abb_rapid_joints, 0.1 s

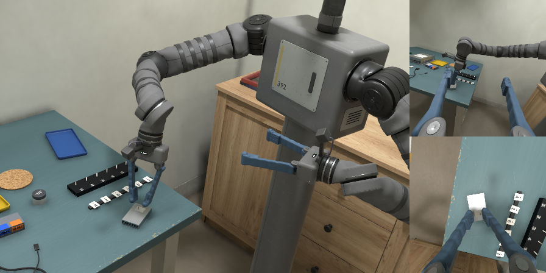R joints 70 24 -77 91 -146 102 -1, 583 -50 55, 17 12 -98, 55 -84 0, 22. L joints -14 48 11 140 -82 54 -60, 369 139 265, 34 -94 -7, -94 -35 4, 124. Camera 1130 800 833, -57 -66 -49, -79 60 12
T_ROB_R: MoveAbsJ [69.5,24.4,-76.7,91.3,-146.2,101.6,-0.5], vmax, fine, tool0;
T_ROB_R: g_MoveTo 21.7;
T_ROB_L: MoveAbsJ [-14.1,48.0,10.7,140.1,-81.9,54.1,-60.4], vmax, fine, tool0;
T_ROB_L: g_MoveTo 124.0;

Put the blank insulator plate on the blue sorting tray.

T_ROB_R: MoveAbsJ [69.6,22.0,-77.7,86.2,-144.8,101.5,-3.2], vmax, fine, tool0;
T_ROB_L: MoveAbsJ [-14.1,48.0,10.7,140.1,-81.9,54.1,-60.5], vmax, fine, tool0;
